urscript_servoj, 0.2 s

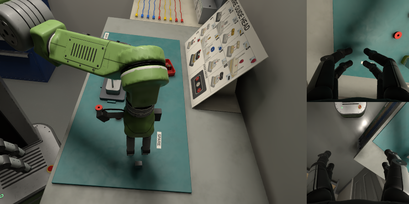R joints -33 19 58 32 125 141 69, 522 92 190, 0 0 -100, 0 100 0, 126, tips 18 -74 147, 18 74 147, -18 74 147, -18 -74 147. L joints 23 21 37 44 134 128 80, 570 402 98, 0 0 -100, -86 52 0, 26, tips 18 21 147, 18 -21 147, -18 -21 147, -18 21 147. Torso joints 821. Base. Camera 774 241 580, -46 45 -77, 60 80 11
servoj([-0.5815, 0.3264, 1.0208, 0.5621, 2.1876, 2.4582, 1.1992]) # right
rq_move(0) # right
set_thumb([0.018, -0.074, 0.147]) # right
set_index([0.018, 0.074, 0.147]) # right
set_middle([-0.018, 0.074, 0.147]) # right
set_ring([-0.018, -0.074, 0.147]) # right
servoj([0.3951, 0.3685, 0.6461, 0.7687, 2.3443, 2.2358, 1.4027]) # left
rq_move(202) # left
set_thumb([0.018, 0.021, 0.147]) # left
set_index([0.018, -0.021, 0.147]) # left
set_middle([-0.018, -0.021, 0.147]) # left
set_ring([-0.018, 0.021, 0.147]) # left
set_torso([0.821])
set_base([0.000, 0.000, 0.0000])

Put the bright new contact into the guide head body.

servoj([-0.5823, 0.3261, 1.0215, 0.5619, 2.1871, 2.4591, 1.1994]) # right
servoj([0.3408, 0.4304, 0.5548, 0.7515, 2.4022, 2.1538, 1.4918]) # left
set_middle([-0.018, -0.021, 0.146]) # left
set_base([0.000, 0.000, 0.0002])
